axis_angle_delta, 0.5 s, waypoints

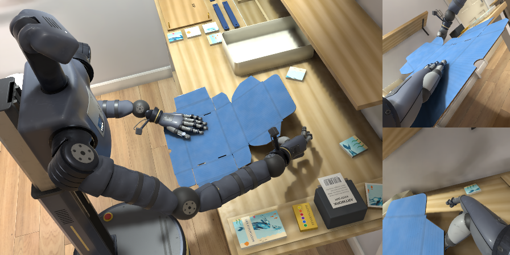R 727 -26 859, 5 87 -50, 100 -6 0, 96, tips 14 -12 122, 23 106 124, 6 106 125, -10 40 66, -21 39 60. L 377 177 726, 41 -21 -89, -78 43 -46, 33, tips 56 -104 74, 27 -146 94, 4 -157 97, -18 -149 93, -40 -124 83. Base. Camera 350 -924 2030, 3 66 -75, 97 -19 -13

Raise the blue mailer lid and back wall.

right position: 0.1 0.0 0.0; rotation: -0.99 0.03 -0.13 0.7; thumb: 0.3 0.4 0.1; index: 0.0 0.0 0.0; middle: 0.0 0.0 0.0; ring: 0.0 0.0 0.0; little: 0.0 0.0 0.0
left position: -0.6 0.4 -1.0; rotation: 0.39 0.92 0.01 6.0; gripper: 1.7; index: 0.0 0.4 0.5; middle: 0.0 0.6 0.9; ring: 0.0 0.8 0.9; little: 0.1 0.3 0.4
base: 0.0 0.0 0.1
